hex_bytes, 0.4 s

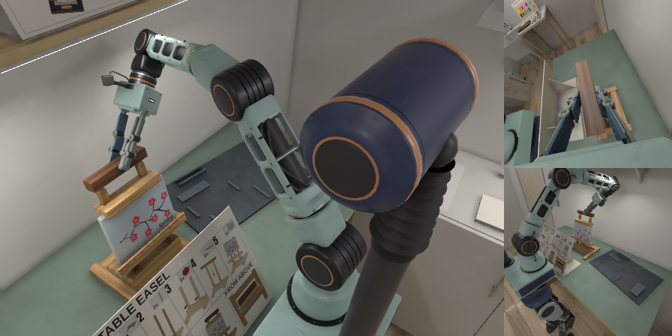R -293 639 752, -25 72 -65, -81 22 55, 31. Base. Camera 1003, 2 66 75, 100 -4 0

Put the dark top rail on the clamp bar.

7E47FE822800800800FFF800800800
